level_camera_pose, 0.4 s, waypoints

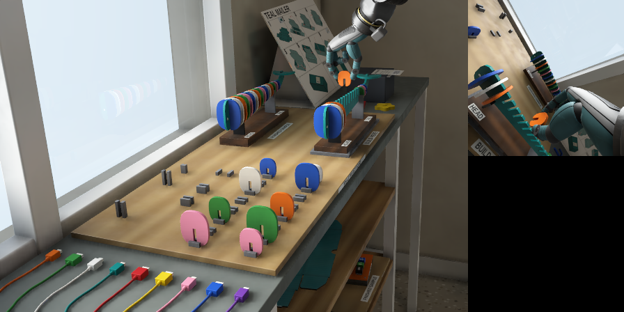R 223 291 1300, 12 97 23, -90 0 44, 13, tips 13 22 104, 13 57 105, 5 37 53. Base. Camera 457, -2 34 94, 100 6 0
R556573575512597523410500544013t500500500i500500500m500500500 B500500500

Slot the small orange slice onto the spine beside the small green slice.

R567575600511597523410500543000t501515496i502486496
